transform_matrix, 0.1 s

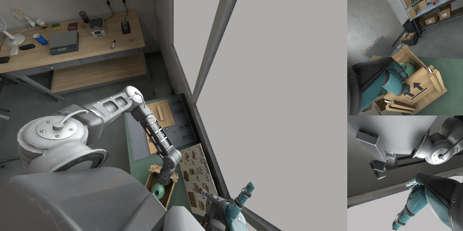R 255 -161 706, 67 20 72, -68 -23 70, 96, tips 15 -12 123, 21 106 124, 4 106 125, -13 107 122. L 95 27 214, -2 0 -100, 94 35 -2, 1, tips 15 -37 124, 23 -54 125, 7 -52 124, -10 -43 56. Base. Head 45 69. Camera 200 40 1014, 26 26 -93, 71 -71 0
right matrix: -0.309 -0.678 0.667 0.255 0.951 -0.234 0.203 -0.161 0.018 0.697 0.717 0.706; gripper: 0.096; thumb: 0.015 -0.012 0.123; index: 0.021 0.106 0.124; middle: 0.004 0.106 0.125; ring: -0.013 0.107 0.122
left matrix: -0.345 0.938 -0.017 0.095 0.938 0.345 -0.001 0.027 0.005 -0.016 -1.000 0.214; gripper: 0.001; thumb: 0.015 -0.037 0.124; index: 0.023 -0.054 0.125; middle: 0.007 -0.052 0.124; ring: -0.010 -0.043 0.056
base: 0.000 0.000 0.000
head: 0.784 1.200

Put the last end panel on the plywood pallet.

right matrix: -0.309 -0.678 0.667 0.255 0.951 -0.233 0.204 -0.161 0.017 0.697 0.717 0.706
left matrix: -0.345 0.938 -0.013 0.096 0.938 0.345 -0.005 0.027 0.000 -0.014 -1.000 0.187; gripper: 0.000; thumb: 0.014 -0.053 0.118; index: 0.022 -0.049 0.123; middle: 0.005 -0.042 0.119
head: 0.782 1.200
